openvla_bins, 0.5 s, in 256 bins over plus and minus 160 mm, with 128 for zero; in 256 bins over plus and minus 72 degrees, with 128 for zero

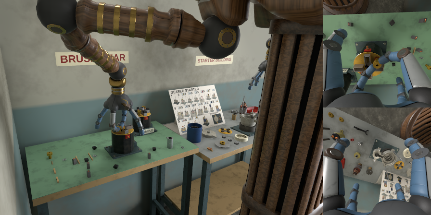R 692 -135 1499, -3 95 31, -99 2 -16, 195, tips 0 -110 179, 109 0 179, 0 109 179, -109 0 179. L -204 105 1082, -3 95 31, -24 29 -93, 18, tips 0 19 163, 115 0 177, 1 -19 163, -116 0 177. Base. Camera 1373, 3 -95 -31

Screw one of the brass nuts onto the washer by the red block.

128 128 128 128 128 128 255 128 128 128 128 128 128 128 128 128 128 128 128 128 127 128 125 215 156 5 128 128 128 128 128 128 128 128 128 128 128 128 128 128 128
